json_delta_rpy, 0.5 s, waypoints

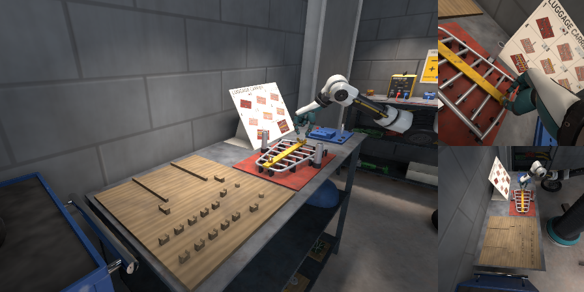R 524 -597 95, -1 0 -100, 86 -51 0, 10, tips 15 29 124, 15 65 126, 7 43 74, -10 40 66, -22 39 59. Base. Camera 826 347 393, 6 -93 -36, -100 -6 -2

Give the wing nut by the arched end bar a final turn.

{"arm": {"position": {"x": 0.0, "y": -3.0, "z": -2.2}, "rotation": {"roll": 0.4, "pitch": -0.3, "yaw": 35.0}, "thumb": {"thumb_x": 0.1, "thumb_y": -0.2, "thumb_z": 0.0}, "index": {"index_x": 0.0, "index_y": 0.3, "index_z": 0.1}, "middle": {"middle_x": -0.1, "middle_y": 0.1, "middle_z": 0.2}, "ring": {"ring_x": 0.0, "ring_y": 0.0, "ring_z": 0.1}, "little": {"little_x": 0.2, "little_y": 0.0, "little_z": 0.0}}, "base": {"forward": 0.1, "left": 0.0, "turn_left": 0.0}}
